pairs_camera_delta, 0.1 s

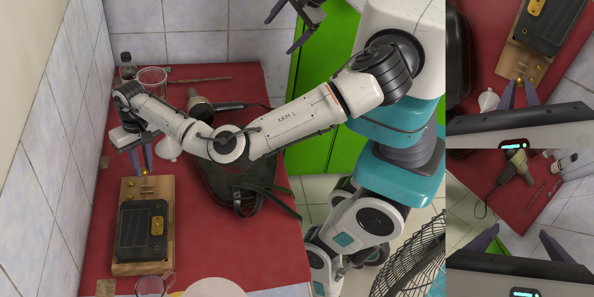R 183 -363 1418, -45 43 78, -56 -82 13, 112. L -218 58 1210, -1 70 71, -79 43 -43, 23. Base. Camera 982, 1 -70 -72

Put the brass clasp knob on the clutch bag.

R: position x=+0 y=+0 z=+0 | L: position x=+1 y=-9 z=-8 rotation rx=+0.3 ry=-18.2 rz=-18.6 grip=-23 | base forward=+0 left=+0 turn_left=+0.0
